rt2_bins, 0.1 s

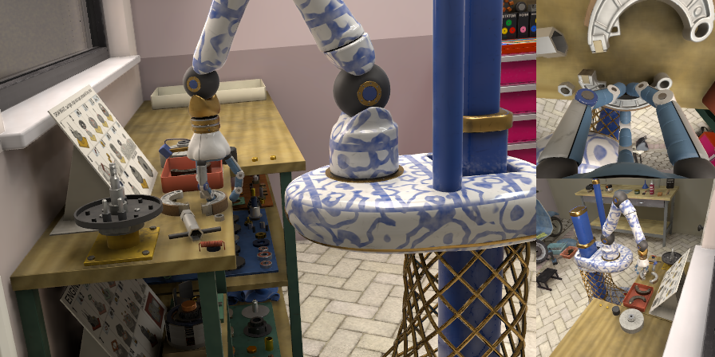R 376 -72 821, 0 0 -100, -41 -91 1, 23, tips 0 -8 147, 7 5 147, -36 20 146. Camera 325 1209 1225, -5 -96 -28, -99 8 -7

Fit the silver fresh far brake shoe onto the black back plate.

0 128 128 128 128 128 128 219 128 130 128 126 127 128 130 127 128
